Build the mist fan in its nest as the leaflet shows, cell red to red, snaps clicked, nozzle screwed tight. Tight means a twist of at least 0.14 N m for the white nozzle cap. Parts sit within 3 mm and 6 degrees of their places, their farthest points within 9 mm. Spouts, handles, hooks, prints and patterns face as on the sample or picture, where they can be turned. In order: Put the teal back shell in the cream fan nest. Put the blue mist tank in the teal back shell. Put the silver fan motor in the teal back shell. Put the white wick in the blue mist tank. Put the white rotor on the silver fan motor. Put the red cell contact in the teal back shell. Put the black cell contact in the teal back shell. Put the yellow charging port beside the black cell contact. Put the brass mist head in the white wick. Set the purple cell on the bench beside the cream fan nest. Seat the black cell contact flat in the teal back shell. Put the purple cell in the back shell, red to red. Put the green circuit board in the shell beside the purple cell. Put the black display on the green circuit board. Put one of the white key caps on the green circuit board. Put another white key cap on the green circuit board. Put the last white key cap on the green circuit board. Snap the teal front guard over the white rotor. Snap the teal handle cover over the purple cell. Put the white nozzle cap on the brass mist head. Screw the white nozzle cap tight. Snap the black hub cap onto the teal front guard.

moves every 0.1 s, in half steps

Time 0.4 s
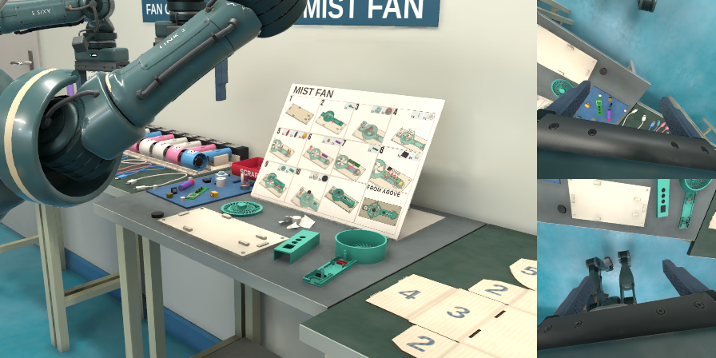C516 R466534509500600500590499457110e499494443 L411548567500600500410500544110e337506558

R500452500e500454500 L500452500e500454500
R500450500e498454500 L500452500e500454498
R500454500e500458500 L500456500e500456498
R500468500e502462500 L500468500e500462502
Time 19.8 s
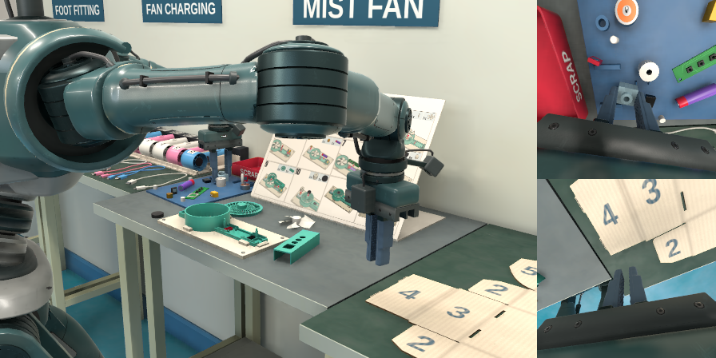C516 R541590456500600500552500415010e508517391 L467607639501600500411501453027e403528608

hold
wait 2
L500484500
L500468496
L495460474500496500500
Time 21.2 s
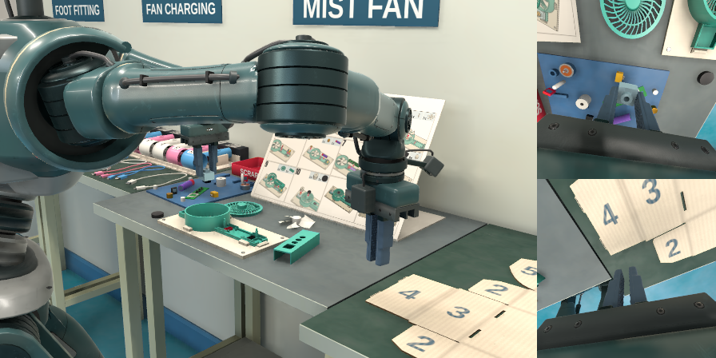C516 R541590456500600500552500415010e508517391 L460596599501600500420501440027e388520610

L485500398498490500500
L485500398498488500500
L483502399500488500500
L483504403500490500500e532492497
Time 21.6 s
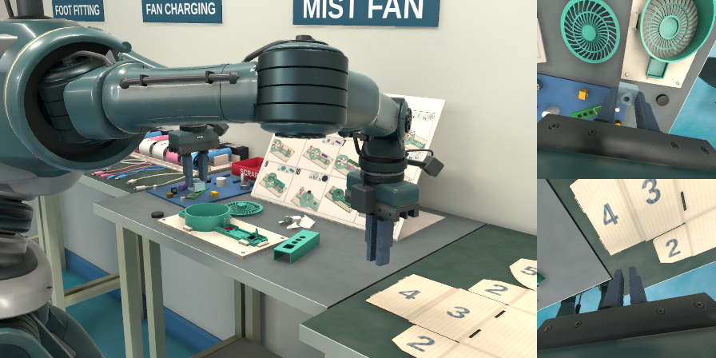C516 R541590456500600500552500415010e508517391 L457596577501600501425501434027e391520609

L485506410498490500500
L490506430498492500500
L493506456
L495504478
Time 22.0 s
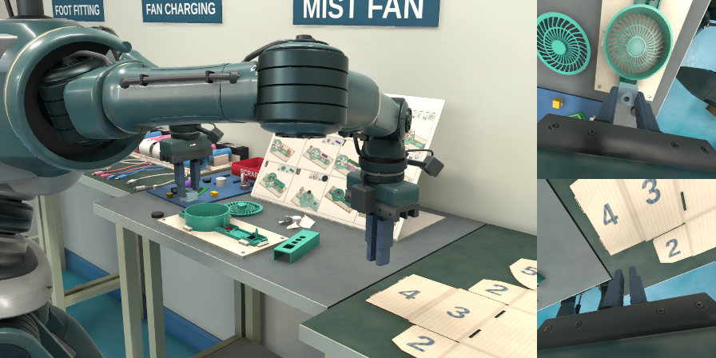C516 R541590456500600500552500415010e508517391 L454597564501600500428501431027e398519609

L500502494500498500500
hold
hold
L500502502
L502506502
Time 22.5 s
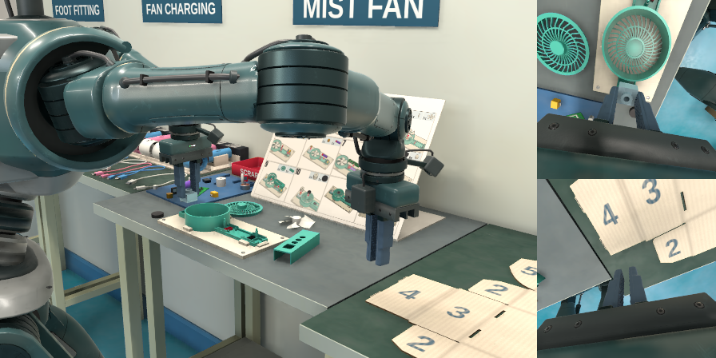C516 R541590456500600500552500415010e508517391 L454597564501600500429501430027e398519609

L502514500
L500520500
L498524500
L500524500
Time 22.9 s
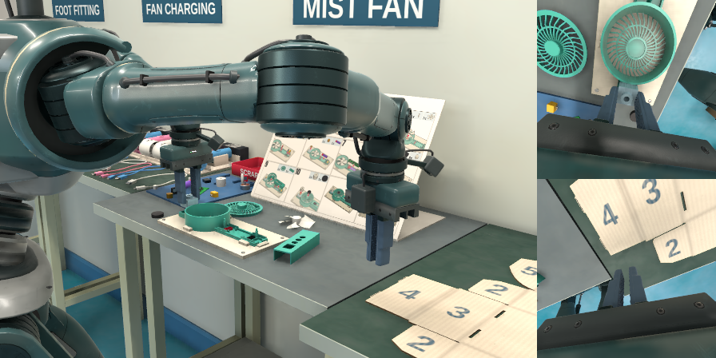C516 R541590456500600500552500415010e508517391 L455601564501600500429501430027e399521609

L500520500
L500516500
L500512500
L500514500
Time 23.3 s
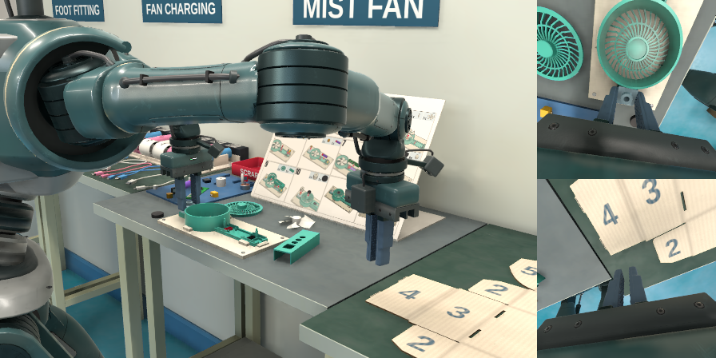C516 R541590456500600500552500415010e508517391 L455605564501600500429501430027e400523609

L498518500
L496522500
L496524500
L494526500
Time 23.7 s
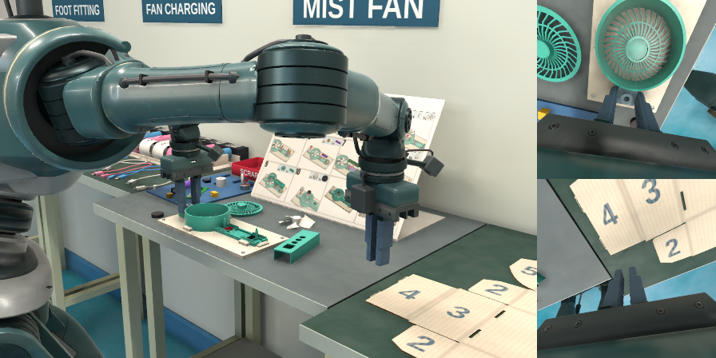C516 R541590456500600500552500415010e508517391 L455606564501600500429501430027e400523609

L494528500
hold
hold
L496514500
L498504500498500502510
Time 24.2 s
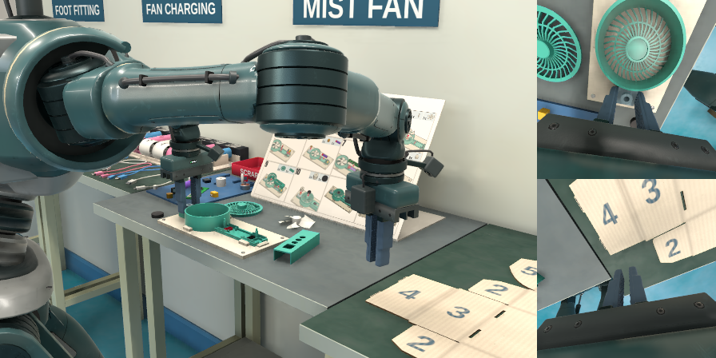C516 R541591456500600500552500415010e508517391 L455606564501600500429501430027e400524609

L500500500500500502509
L500500500500500500500
hold
L500498500
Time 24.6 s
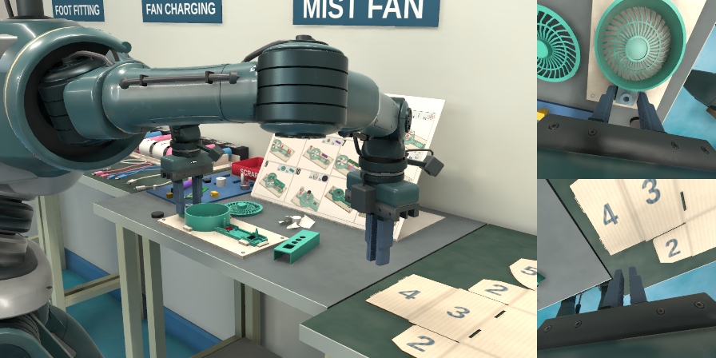C516 R541590456500600500552500415010e508517391 L454606564501600500429500430036e400524609

hold
L500494500
L500484502500506500500e496488500
L504474506500514500500e492480502
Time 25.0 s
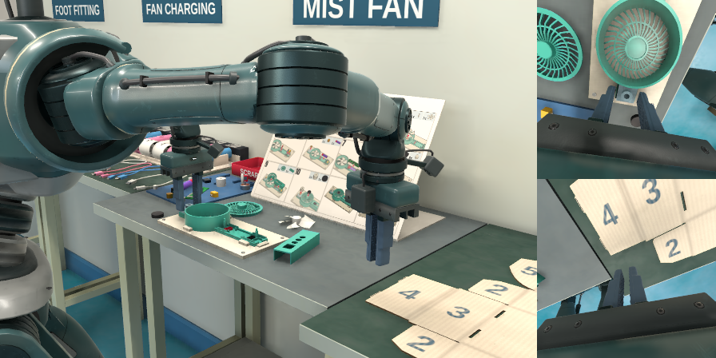C516 R541590456500600500552500415010e508517391 L455605564501600500427500431036e400523609

L509470518500524500500e490480500
L515470530500532500500
L519478537500536500500
L523484541500536500500
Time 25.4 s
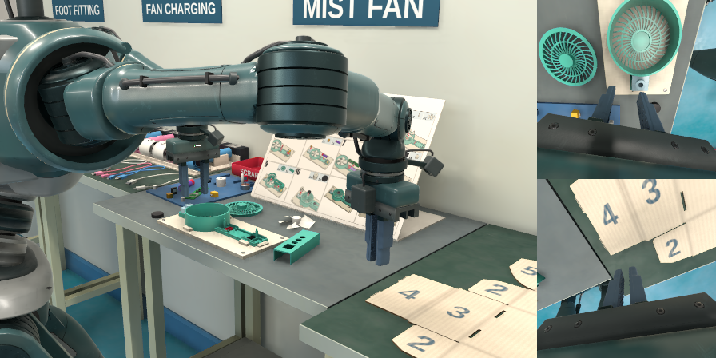C516 R541590456500600500552500415010e508517391 L458598571501600500413500452036e397519609

L523488543500536500500
L524492545502536500500
L522496545502536500500
L524496545500538500500
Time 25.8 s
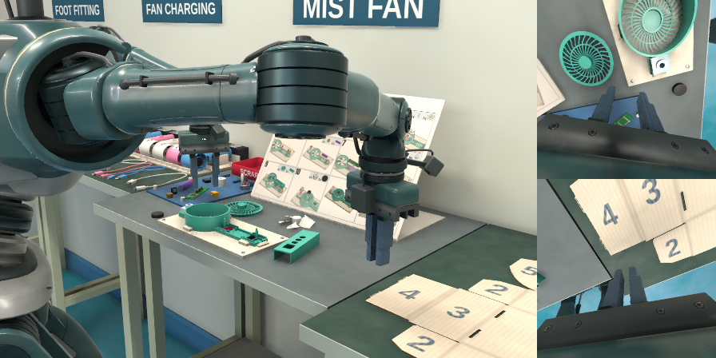C516 R541590456500600500552500415010e508517391 L463596581500600500403500477036e397519609

L523496543500538500500
L523498543500536500500
L521500543500536500500
L524500545502536500500e512494498
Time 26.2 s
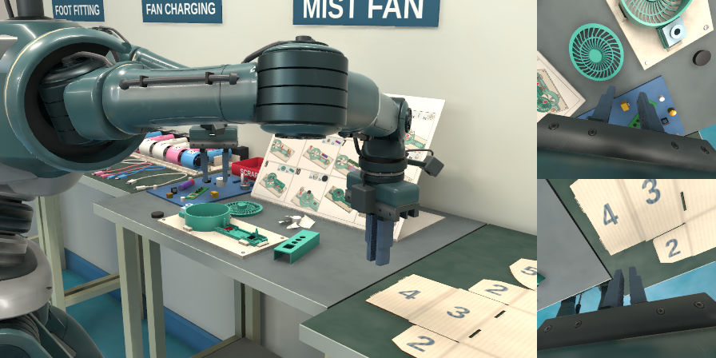C516 R541590456500600500552500415010e508517391 L468596590500600500400500504036e398519609

L524500545502536500500
L524500545500538500500
L521502543500536500500
L524502545500536498500
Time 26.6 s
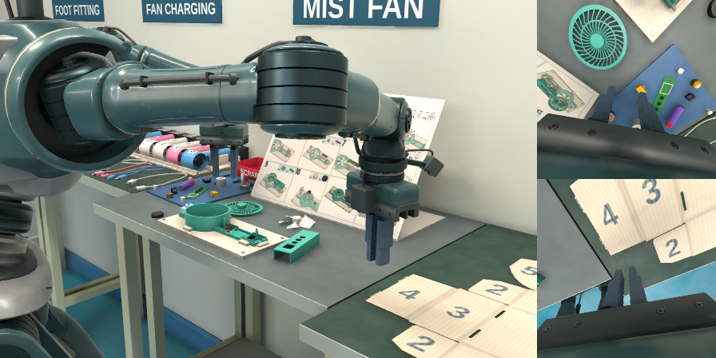C516 R541590456500600500552500415010e508517391 L473596600500600500405500531036e401519608

L524502545500536498500
L523502543500536500500
L523502543502538500500
L524504545502538500500
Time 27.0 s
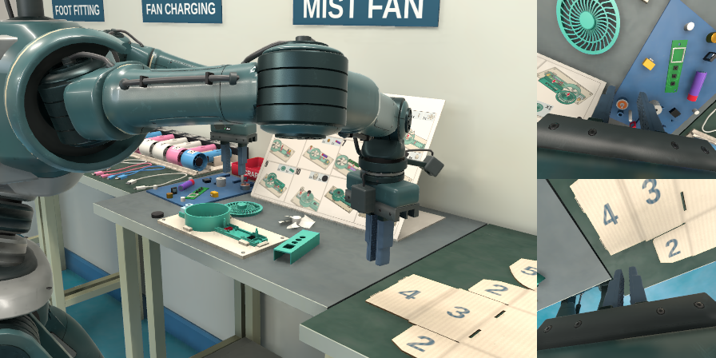C516 R541590456500600500552500415010e508517391 L478597610500600500417500556036e405521607

L521508543500536500500
L521510541500534500500
L519514533502530500500
L513516524502524500500
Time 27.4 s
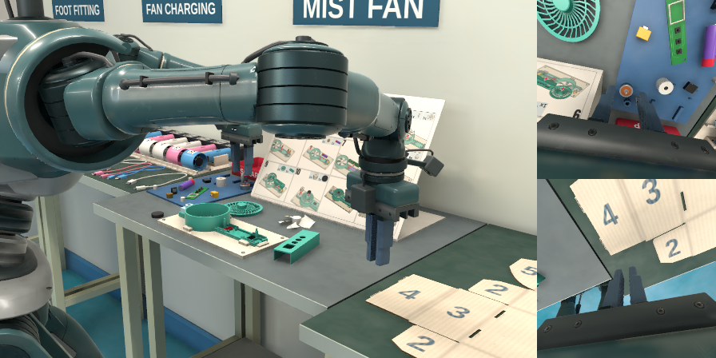C516 R541590456500600500552500415010e508517391 L483599618500600500433500574036e411523606

L506510514500514500500
hold
hold
hold
L500512500
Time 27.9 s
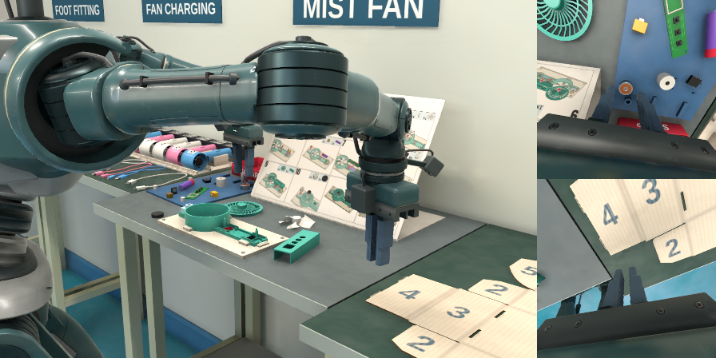C516 R541590456500600500552500415010e508517391 L483600619500600500436500577036e412525606

L500526500
L500532498
L500532498
L500526500
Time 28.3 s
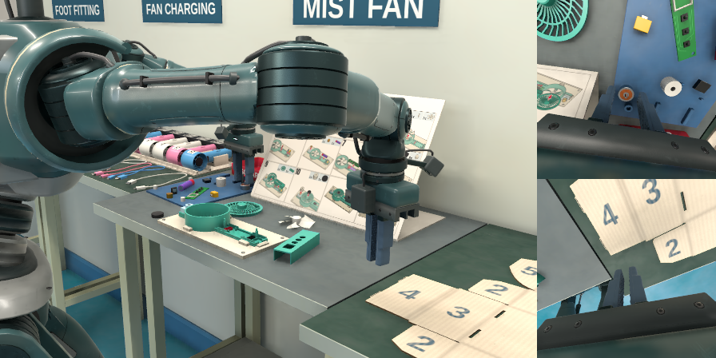C516 R541590456500600500552500415010e508517391 L483605619500600500436500577036e413527605

L500518502
L500508500
hold
hold
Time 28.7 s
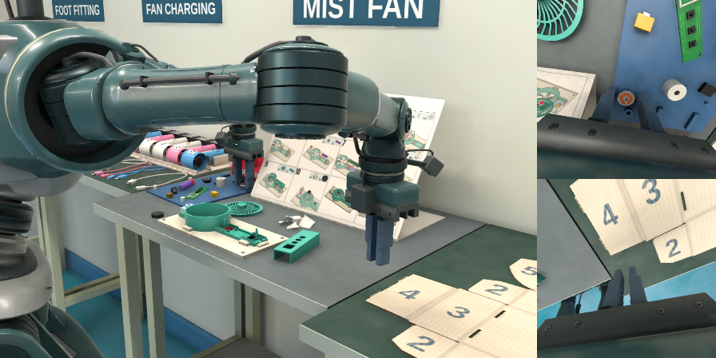C516 R541590456500600500552500415010e508517391 L483608619500600500436500577036e413529605

L500500500500500500464
hold
hold
hold
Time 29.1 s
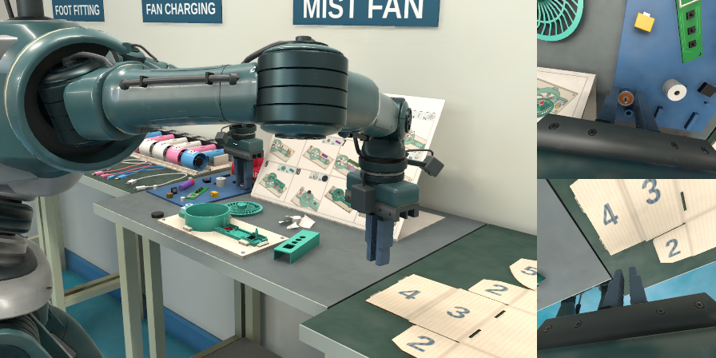C516 R541590456500600500552500415010e508517391 L483608619500600500436500577025e413529605

hold
hold
L500484500e496482500
L498464498e492476504
L496446486e482468505
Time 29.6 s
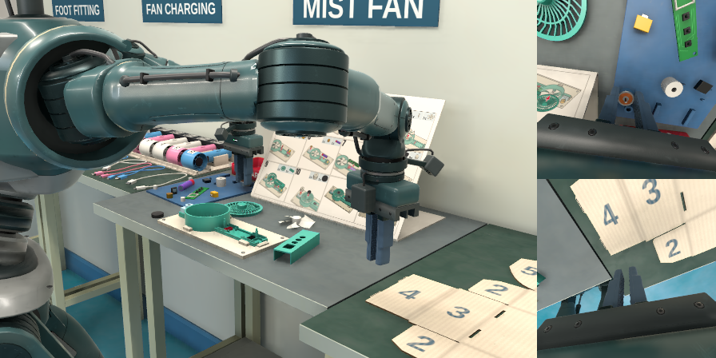C516 R541590456500600500552500415010e508517391 L483605619500600500436500577024e413526605

L491438468500500500500e476466507
L484442439e468470509
L477458415e470472507
L475476405e476480505
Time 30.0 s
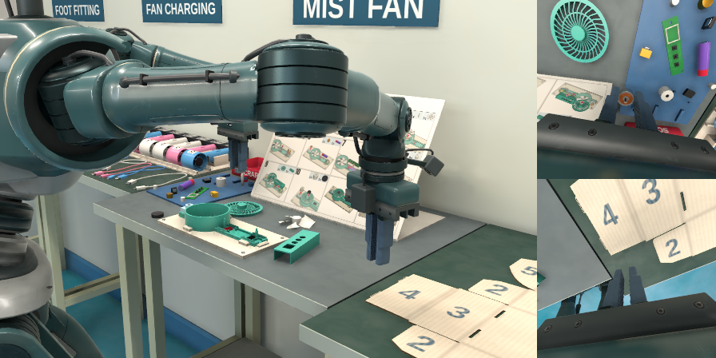C516 R541590456500600500552500415010e508517391 L480593606501600501436500577024e407519607

L473486401e484486503
L473492397
L473498399
L473504399
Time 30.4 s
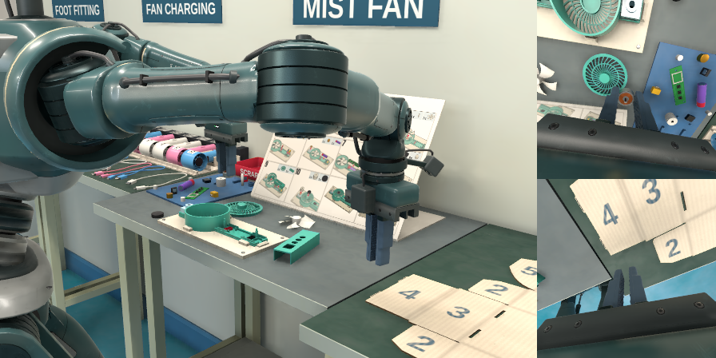C516 R541590456500600500552500415010e508517391 L474591587501600501436500577024e405517607

L475506399
L475512399
L475522401
L475536411e546508484
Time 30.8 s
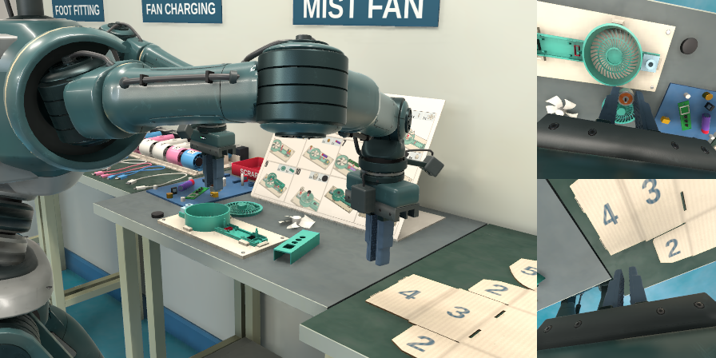C516 R541590456500600500552500415010e508517391 L468594563500600501436500577024e410517606

L479548425
L488548454
L495540480
L498522494
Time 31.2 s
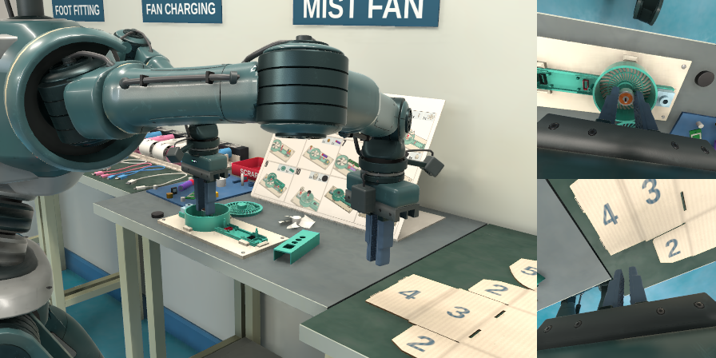C516 R541590456500600500552500415010e508517391 L465603552500600501436500577024e418521603

hold
hold
hold
L502502502
L502504502
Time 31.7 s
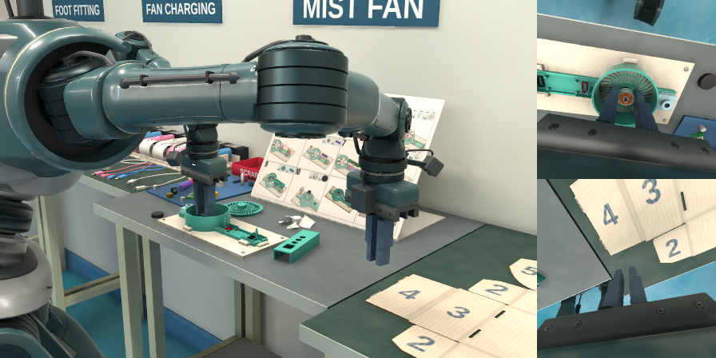C516 R541590456500600500552500415010e508517391 L465605552500600500436500577024e418522603

L500508500
L500508500
L500510500
L500510500
